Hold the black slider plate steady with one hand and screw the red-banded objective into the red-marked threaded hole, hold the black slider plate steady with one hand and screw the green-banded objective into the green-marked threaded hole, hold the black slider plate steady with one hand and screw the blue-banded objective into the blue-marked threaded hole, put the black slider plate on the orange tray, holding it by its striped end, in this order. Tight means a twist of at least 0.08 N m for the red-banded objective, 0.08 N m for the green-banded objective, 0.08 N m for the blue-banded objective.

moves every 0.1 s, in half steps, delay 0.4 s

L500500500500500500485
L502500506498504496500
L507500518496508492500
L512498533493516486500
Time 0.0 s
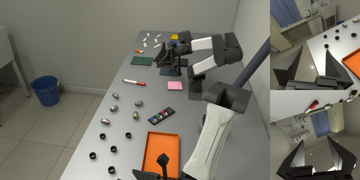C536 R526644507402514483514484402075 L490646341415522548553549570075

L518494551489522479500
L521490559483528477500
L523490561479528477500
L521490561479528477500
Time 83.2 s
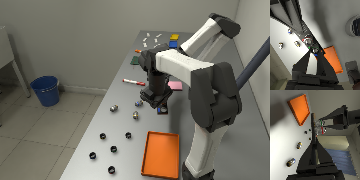C536 R527638434457521412491402481007 L527638418507597524567513427023

L498498498507620528500
L498498498507618528500
L498500498507618528500
L498500500507616528500
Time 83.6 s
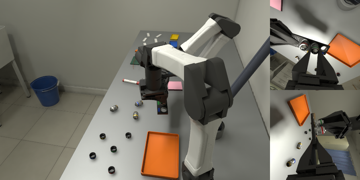C536 R527638434457521412491402481007 L527638418507597524500524403023

L498500500507618530500
L498500500507618530500
L498498498507616528500
L498498498507618530500
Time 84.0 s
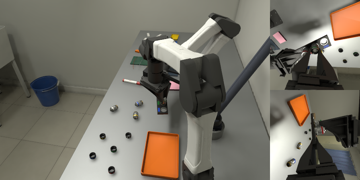C536 R527637434457521412491402481007 L527638418507597524426521436023

L496498500507618530500
L496498500507618530500
L496498500507616530500
L496498500507616530500
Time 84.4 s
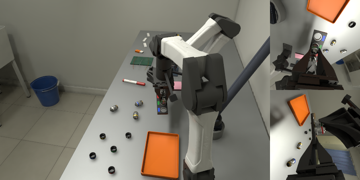C536 R527638434457521412491402481007 L526638418507597524401504510023

R500490500 L498498500507616530500
L496498500507616530500
R502488498 L496498498507610530510
L496498498505574522508
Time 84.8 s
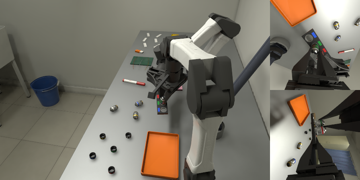C536 R527638434457521412491402481007 L526638418506597524440485579023

L498498498502536510500
R500488498 L496498500
L496498498500502502500
hold
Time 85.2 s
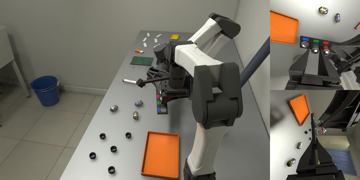C536 R527638434457521412490402481007 L526638418506597523513476596033

R498486498498496510500
hold
hold
hold
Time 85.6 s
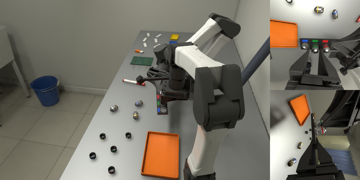C536 R527638434457522412490402481007 L526638418505597523521476595031

L498490498500486494500
L498484496499466488500
L500484496497432480500
L502494496493404474500
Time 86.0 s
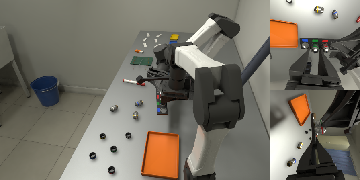C536 R527638434457522412491402480007 L526638418506597523521476595031

L498500496491388472500
L500502496491384472500
L500500496491382470500
L502498496491384470500
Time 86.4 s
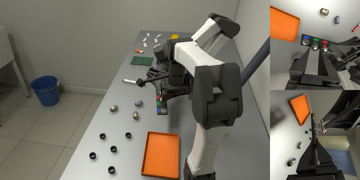C536 R527638434457522412491402480007 L526635417507597524488477596031

L502498498491384470500
L502498500491384470500
L502500500492382468500
L504500500491384470500
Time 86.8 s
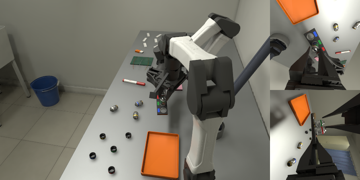C536 R527638434457522412491402480007 L526635417507597525419491558031

L504498500491382470500
L504498500491384470500
L504500498492382468500
L504498500493382470500
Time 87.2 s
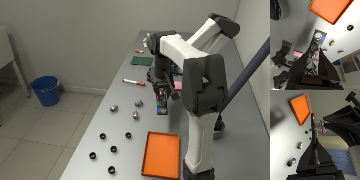C536 R527638434457522412491402480007 L526635417508597525402512482031

L504496502493382470500
L502496504493382470500
L500498504493384470500
L500500506493388472500
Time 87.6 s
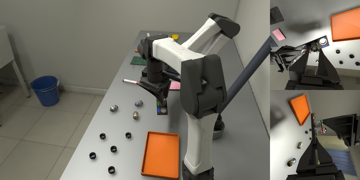C536 R527638434457522412491402480007 L527635416508597524450525417031

L500510508495414478500
L500520510497442486500
L500518506496456490500
L500508504498470494482
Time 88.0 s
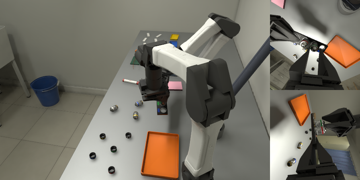C536 R527638434457522412491402480007 L527635417507597525530521407031

L498500502502520506500
L498498500505576520500
L500498500507608528500
L502498500509616528500
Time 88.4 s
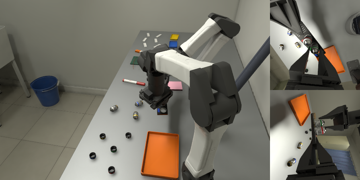C536 R527638434457522412491402480007 L527638419507597524567513427031

L498498498509616528500
R500484498 L498500498509618530500
L498500498509618530500
L498500498507616530500
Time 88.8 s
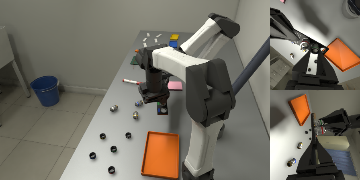C536 R527638434457522412491402480007 L527638418507597524521522405023

L496498498507616528500
L496498496507616528500
L496498496507618530500
L496498498507618530500
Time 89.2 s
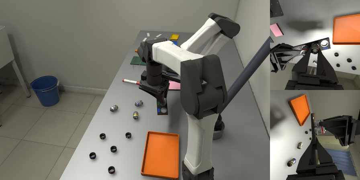C536 R527638434457522412491402480007 L527638418506597524441524423023

L496496498507616530500
L496494498507616530500
L498494498506618532500
L498494498507616530500
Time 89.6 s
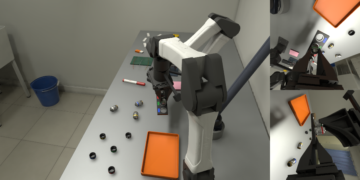C536 R527638434457522412490402481007 L527638418507597525401509491023

L498494498507618530500
R500484498 L496494498507616530500
L496496498506616532500
R500484496 L496496498507608530510
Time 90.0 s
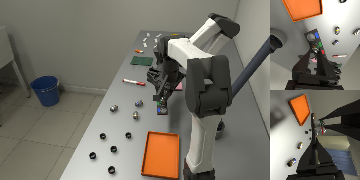C536 R527638434457522412490402481007 L526638418507597524425489565023

R500482496 L496496496505574522508
R498482498498498510500 L498496496501536512500
L496498498
R500482496 L494500498
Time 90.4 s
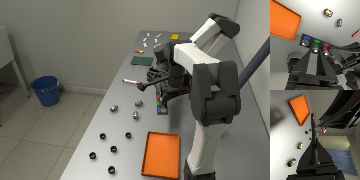C536 R527638434457521412490402481007 L526638418507597524496477597023

hold
R500482498498496510500
hold
R500482496
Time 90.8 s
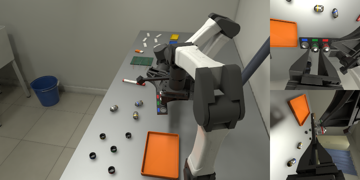C536 R527638434457521412490402481007 L526638418507597524521475595031

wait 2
L494490494498484498500
L494482492496464490500
L496484496495432482500
L500494498493404476500
L498500498491388474500
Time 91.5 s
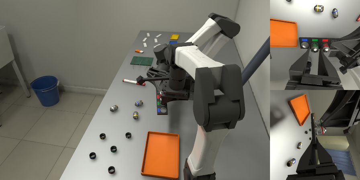C536 R527638434457521412491402481007 L526638418507597524521475595031

L496500496491384472500
L500498496491384472500
L500498496491382470500
L500498498491382470500
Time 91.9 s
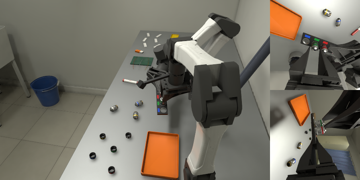C536 R527638434457521412491402481007 L526635417508597524478478595031

L502500498491384472500
L504498500491382470500
L504498500491382470500
L502498500493382470500
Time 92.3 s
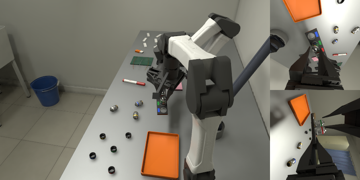C536 R527638434457521412491402481007 L526635417507597524413494549031

L502498500493384470500
L504498498493384470500
L504496500493382470500
L504496502493382470500
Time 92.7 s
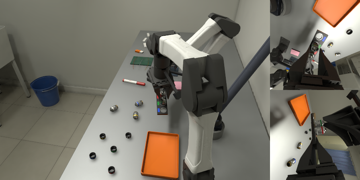C536 R527638434457521412491402481007 L526635416507597524405514471031

L500498506493382470500
L500500506493382470500
L500502506493388470500
L502512506495414478500
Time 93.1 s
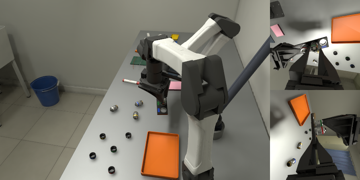C536 R527638434457521412491402480007 L527635416507597525459525412031

L502522508497440486500
L500520506498456490500
L502508504498472494482
L502500502502520506500
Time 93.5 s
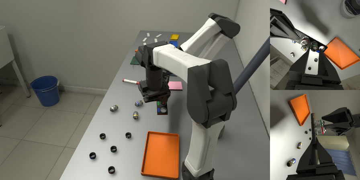C536 R527638434457521412491402481007 L527635417507597524539520410031

L502498500505574520500
L502498498507608528500
L504498498507618528500
L502496498507618528500
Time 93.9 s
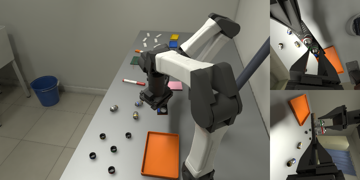C536 R527638434457521412491402481007 L527639418507597524568513428023

L500496496507618528500
L498496494507618528500
L498496494507618528500
L498496494507618530500
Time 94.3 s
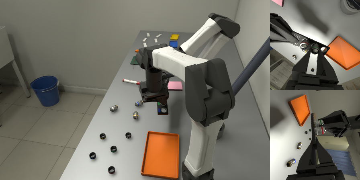C536 R527638434457521412492402481007 L527639418506597524511523403023

L498496492507618530500
L498494492507618530500
L496494492505616530500
L496494492505616530500
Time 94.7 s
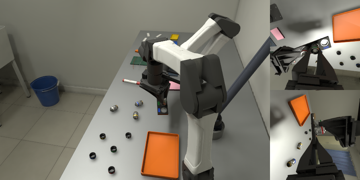C536 R527638434457521412491402481007 L527639418506597524434522429023

L496492492505616530500
L494494494504618532500
L494494494504618532500
L494494496504616532500
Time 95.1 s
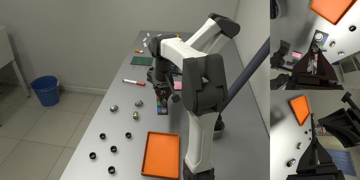C536 R527638434457521412491402481007 L527639418506597525400506501023

R500484498 L492494496504616532500
L492494498506616532500
L490494498507606530510
L494494498505574522508
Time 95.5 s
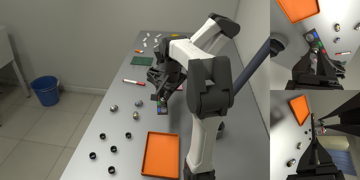C536 R527638434457521412491402481007 L526639418507597524432487572023

L494494498501532512500
L492498498500508506500
L494498498
hold
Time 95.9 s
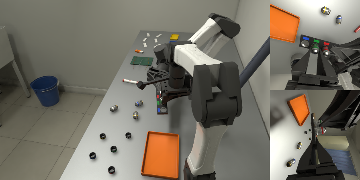C536 R527637434457521412491402481007 L526638418507597524506476597032

hold
hold
hold
L496488494498486498500
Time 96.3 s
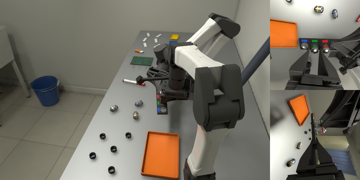C536 R527637434457521412491402481007 L526638418506597524521476595031

L496478492496466490500
L496480494495432482500
L500492496493404476500
L498500496489388473500
L498500496489384471500
L500500498491384472500
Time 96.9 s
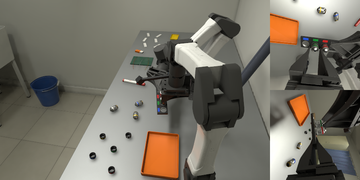C536 R527637434457521412491402481007 L526635417507597524505476597031

L500498498491380472500
L502498500491382472500
L504500500491382470500
L504500500491384470500
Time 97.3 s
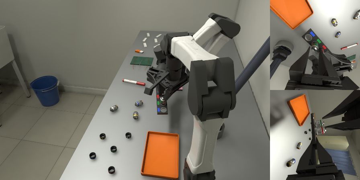C536 R527637434457521412491402481007 L525635417507597523433487574031

L502498500491384470500
L502496500493384472500
L502496500493382472500
L504498500491382470500
